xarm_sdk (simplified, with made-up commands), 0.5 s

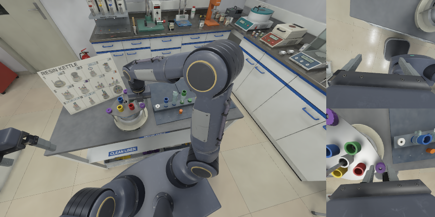R 429 -56 164, 0 1 -100, -21 -98 -1, 36. L 271 340 286, 0 0 -100, 0 -100 0, 110. Base. Head -22 55. Camera 39 -26 658, 53 -22 -82, -37 -93 0
right.set_servo_cartesian([428.8, -56.3, 163.5, -179.5, 0.1, -12.1])
right.set_gripper_position(280)
left.set_servo_cartesian([271.3, 340.2, 286.0, 180.0, 0.1, 0.0])
left.set_gripper_position(850)
base.move(0.0, 0.0, 0.0)
head.move(-22.0, 55.0)

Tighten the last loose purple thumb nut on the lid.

right.set_servo_cartesian([428.7, -56.0, 163.1, -179.6, 0.2, -11.7])
right.set_gripper_position(23)
left.set_servo_cartesian([271.1, 340.5, 286.0, 180.0, 0.1, 0.0])
base.move(0.1, 0.2, 0.0)
